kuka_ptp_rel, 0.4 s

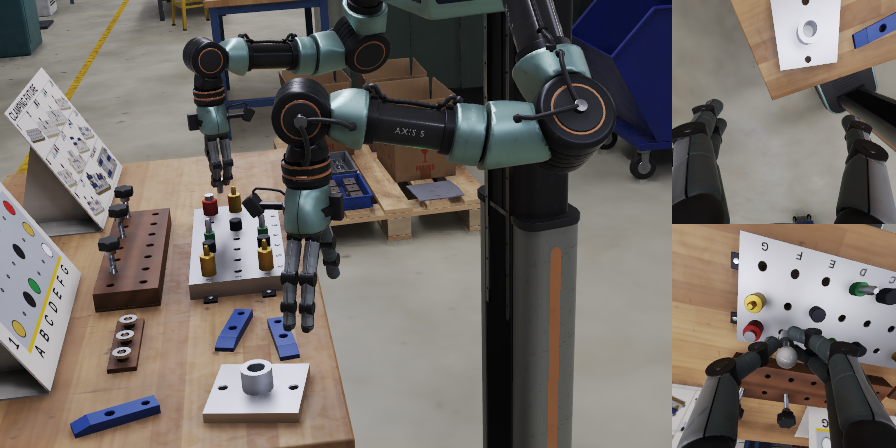R joints -9 26 108 26 -97 -87, 372 -346 93, 0 0 -100, -8 100 0, 8, tips 0 -14 145, 12 12 146, -12 12 146. L joints -9 39 116 40 -102 74, 371 371 162, 0 0 -100, -54 -84 0, 126, tips 0 75 145, 12 -74 147, -12 -74 147. Torso joints 943. Base. Camera 634 1446 692, -25 -90 -37, -96 29 -6

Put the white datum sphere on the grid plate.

R: PTP_REL {A1 -13.91, A2 10.36, A3 2.61, A4 7.14, A5 13.20, A6 4.38}
R: GRIP(0.0)
L: PTP_REL {A1 0.22, A2 -0.18, A3 -0.24, A4 -0.12, A5 -0.12, A6 -0.20}
